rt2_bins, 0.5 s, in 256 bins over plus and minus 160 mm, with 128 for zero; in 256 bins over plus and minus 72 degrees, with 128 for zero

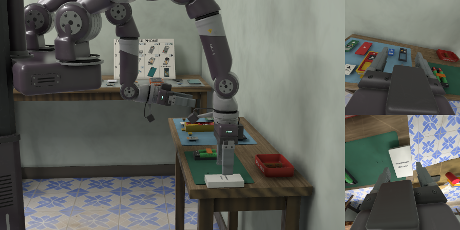R 360 -462 52, 0 0 -100, -46 -89 0, 72. L 526 -49 145, 88 -44 -19, -45 -89 0, 76. Base. Camera -394 -1396 467, 52 83 -22, 85 -53 0

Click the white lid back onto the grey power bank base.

0 129 128 102 128 127 129 60 128 128 128 128 128 128 49 128 128 128
